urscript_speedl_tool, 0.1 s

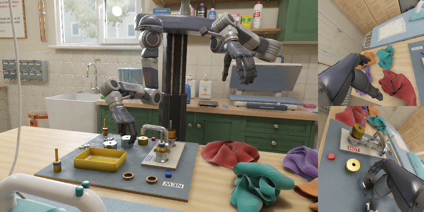R -126 308 881, 0 100 0, 68 0 -74, 46, tips 15 14 125, 24 75 126, 7 75 125, -10 43 56, -22 42 51. L 267 42 783, 0 100 0, -28 0 96, 96, tips 15 12 123, 21 -106 124, 4 -106 125, -13 -107 122, -28 -104 102. Base. Camera 352, 0 18 98, 100 -3 0

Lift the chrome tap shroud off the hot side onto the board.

speedl(in_tool([0.000, 0.001, 0.004, 0.00, 0.00, 0.00]), a=5) # right
rq_move(128) # right
set_thumb([0.000, -0.033, 0.001]) # right
set_index([0.000, 0.021, 0.000]) # right
set_middle([0.000, 0.021, 0.001]) # right
set_ring([0.000, 0.000, 0.000]) # right
set_little([0.000, 0.000, 0.000]) # right
speedl(in_tool([0.000, 0.000, 0.000, 0.00, 0.00, 0.00]), a=5) # left
rq_move(0) # left
set_thumb([0.000, 0.000, 0.000]) # left
set_index([0.000, 0.000, 0.000]) # left
set_middle([0.000, 0.000, 0.000]) # left
set_ring([0.000, 0.000, 0.000]) # left
set_little([0.000, 0.000, 0.000]) # left
set_base([0.000, 0.000, 0.00])
